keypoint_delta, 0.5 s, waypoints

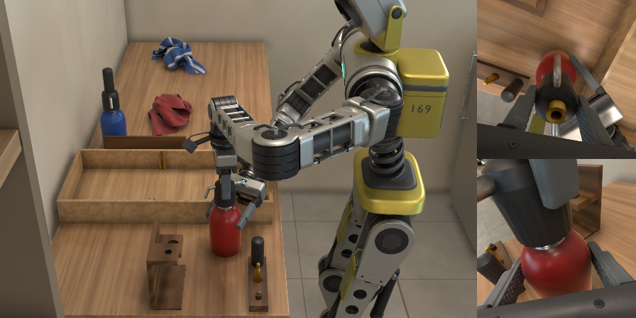R -31 976 1302, -47 36 -80, -86 0 50, 79. L -32 881 1302, 0 100 0, -12 0 99, 51. Base. Camera 1070, 0 52 85, 100 0 0

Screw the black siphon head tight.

R500499500492501505508501496 L501502499564501463436501539 B500500500
